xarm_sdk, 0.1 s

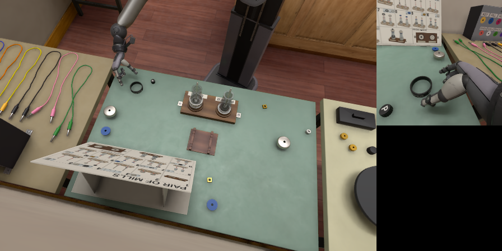R 641 -304 45, 11 67 -73, 99 -16 0, 51, tips 13 -4 105, 13 83 105, 5 37 62, -8 34 55. Base. Camera 1024 249 897, -35 -21 -91, -54 84 2
arm.set_servo_cartesian([640.9, -303.6, 45.1, -179.8, -42.9, 80.4])
arm.set_gripper_position(539)
arm.move_thumb(12.7, -3.8, 104.9)
arm.move_index(12.7, 83.2, 105.5)
arm.move_middle(5.2, 36.7, 62.1)
arm.move_ring(-8.3, 33.7, 55.4)
base.move(0.0, 0.0, 0.0)

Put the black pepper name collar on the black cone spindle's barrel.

arm.set_servo_cartesian([642.2, -293.2, 34.4, -179.8, -43.0, 80.6])
arm.move_thumb(12.8, -4.1, 104.9)
arm.move_index(12.8, 83.2, 105.5)
arm.move_middle(5.2, 36.7, 62.2)
arm.move_ring(-8.3, 33.2, 54.7)
